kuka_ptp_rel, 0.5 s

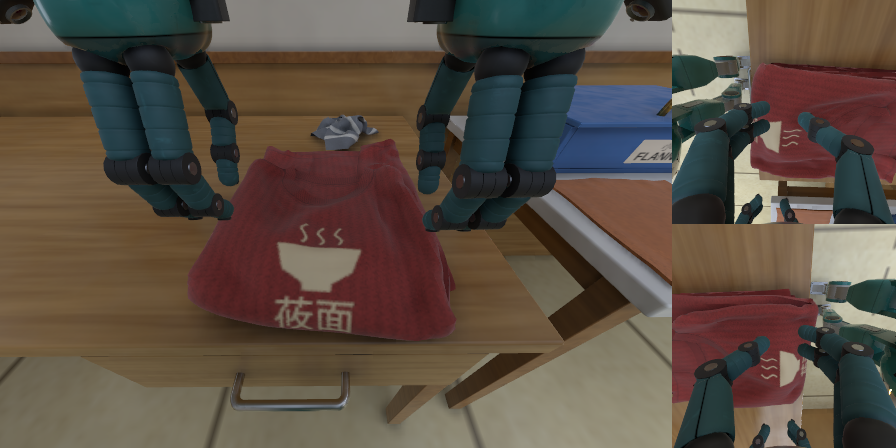R joints 93 50 -80 122 -88 81 89, 340 -83 949, -1 -1 -100, -100 -3 1, 31, tips 0 -25 145, 12 23 146, -12 23 147. L joints 88 53 -75 121 -90 84 86, 354 100 948, 0 -1 -100, 100 0 0, 31, tips 0 24 145, 12 -23 146, -12 -23 147. Torso joints 487. Base. Head 0 42. Camera 192 0 1051, 74 0 -67, 0 -100 0

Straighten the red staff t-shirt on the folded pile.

R: PTP_REL {A1 1.10, A2 -1.43, A3 -0.40, A4 -15.03, A5 2.53, A6 0.67, A7 -13.57}
R: GRIP(30.5)
L: PTP_REL {A1 1.80, A2 -2.49, A3 -0.54, A4 -15.59, A5 2.05, A6 0.42, A7 -12.86}
